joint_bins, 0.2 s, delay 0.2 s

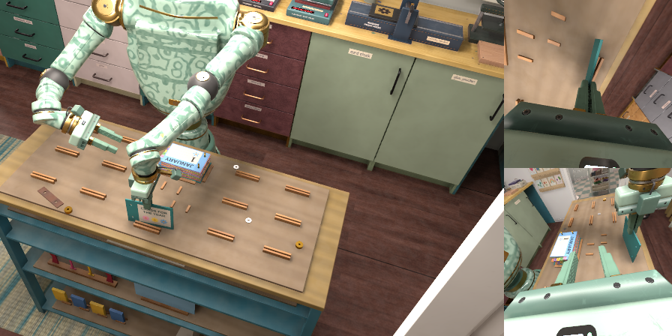R joints 41 33 -27 95 130 -93 -31, 480 -104 196, -3 90 -43, 100 4 0, 40. L joints 87 -15 -90 11 117 -98 144, 617 30 109, 0 -1 -100, 100 -4 0, 3. Torso joints 358. Base. Camera 1431 346 1166, -70 -2 -72, -13 99 10

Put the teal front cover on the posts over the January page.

127 128 128 128 128 128 127 92 132 134 128 140 132 123 135 0 129 128 128 128
